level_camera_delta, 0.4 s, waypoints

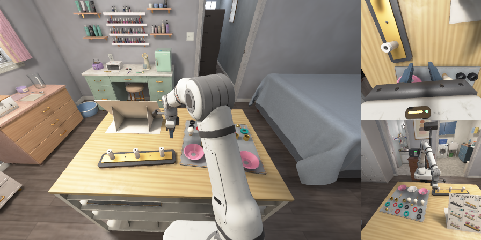R -51 571 574, 0 100 -1, 4 1 100, 39. Base. Camera 1514, 0 63 78, 100 0 0

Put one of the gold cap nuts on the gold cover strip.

R637502568500509499500 B500500500
